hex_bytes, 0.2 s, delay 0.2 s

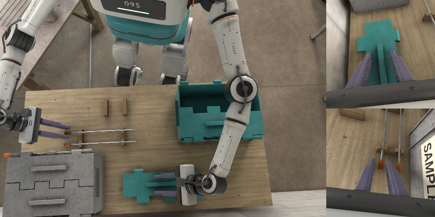R -387 1039 157, 65 76 -7, 4 -13 -99, 28. L -15 1017 -44, -68 73 -3, -5 0 100, 46. Base. Camera 1074, 0 97 24, 100 0 0

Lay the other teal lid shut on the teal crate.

800800800800800800C7B7FB802806800800800A36800800800
